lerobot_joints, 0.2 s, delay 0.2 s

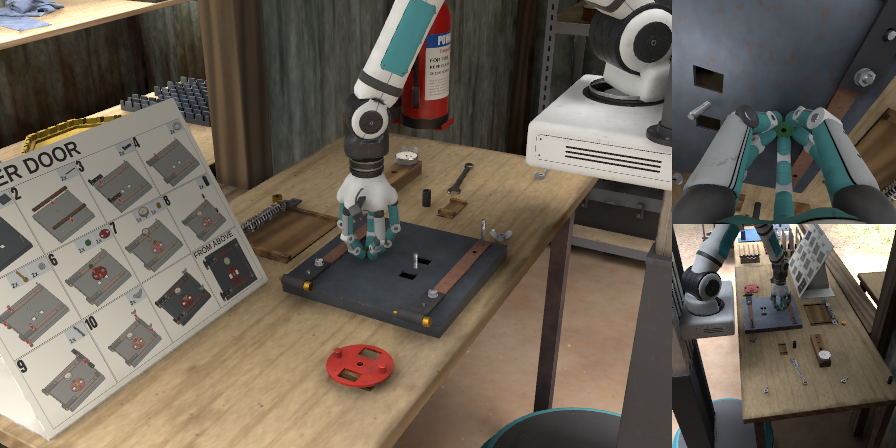R joints -43 40 114 0 26 78, 407 319 42, 0 -1 -100, 82 -58 0, 21, tips 0 -18 146, 16 -5 147, 11 15 147, -11 15 147, -17 -5 147. Torso joints 788. Base. Camera -212 1397 704, 48 -76 -44, -85 -52 -3
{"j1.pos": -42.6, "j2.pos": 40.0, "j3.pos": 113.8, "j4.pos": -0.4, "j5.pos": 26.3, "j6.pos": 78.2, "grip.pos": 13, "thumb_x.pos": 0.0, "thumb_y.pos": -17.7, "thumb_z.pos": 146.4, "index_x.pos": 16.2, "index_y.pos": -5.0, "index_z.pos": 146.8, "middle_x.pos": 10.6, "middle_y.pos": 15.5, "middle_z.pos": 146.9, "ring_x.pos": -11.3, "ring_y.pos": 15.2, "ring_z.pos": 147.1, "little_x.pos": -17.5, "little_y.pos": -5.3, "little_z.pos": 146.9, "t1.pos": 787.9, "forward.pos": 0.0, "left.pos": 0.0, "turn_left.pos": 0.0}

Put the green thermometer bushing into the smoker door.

{"j1.pos": -42.5, "j2.pos": 39.3, "j3.pos": 114.3, "j4.pos": 0.0, "j5.pos": 26.3, "j6.pos": 77.8, "grip.pos": 16, "thumb_x.pos": 0.0, "thumb_y.pos": -19.6, "thumb_z.pos": 145.9, "index_x.pos": 17.8, "index_y.pos": -5.2, "index_z.pos": 146.2, "middle_x.pos": 11.9, "middle_y.pos": 16.8, "middle_z.pos": 147.3, "ring_x.pos": -11.7, "ring_y.pos": 16.9, "ring_z.pos": 147.2, "little_x.pos": -18.9, "little_y.pos": -5.4, "little_z.pos": 146.4, "t1.pos": 787.9, "forward.pos": 0.0, "left.pos": 0.0, "turn_left.pos": 0.0}
